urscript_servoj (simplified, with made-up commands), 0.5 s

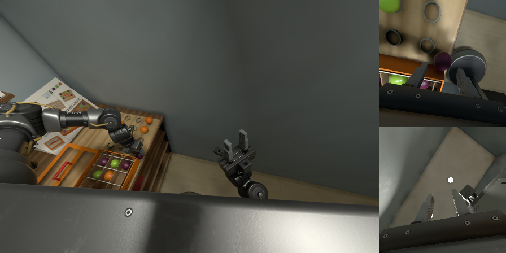R joints -21 -1 -8 129 -34 53 -6, 285 -109 482, 18 30 94, -56 82 -15, 40. L joints 68 49 -105 110 -64 -24 -43, 392 328 87, -1 0 -100, -17 -99 0, 64. Torso joints 897. Base. Camera 121 4 780, 56 3 -83, 5 -100 0
right: servoj([-0.3596, -0.0247, -0.1467, 2.2526, -0.5976, 0.9238, -0.0998])
right: rq_move(162)
left: servoj([1.1859, 0.8545, -1.8382, 1.9134, -1.1193, -0.4143, -0.7423])
left: rq_move(107)
set_torso([0.897])
set_base([0.000, 0.000, 0.0000])

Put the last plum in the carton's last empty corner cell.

left: servoj([1.0959, 0.8227, -1.8482, 1.7990, -1.0137, -0.4434, -0.8544])
set_base([0.000, 0.000, 0.0003])
